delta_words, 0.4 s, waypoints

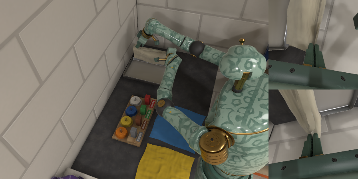R -31 1025 1231, -46 87 20, -36 3 -93, 2. L 158 1031 1147, -4 50 86, 19 -85 50, 2. Base. Camera 1987, -4 77 64, 100 5 0

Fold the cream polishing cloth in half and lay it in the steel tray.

R left 9 down 39 near 8 tipaway 1 ccw 1 close 2 L left 5 down 38 near 6 tipaway 0 close 2 B500500500
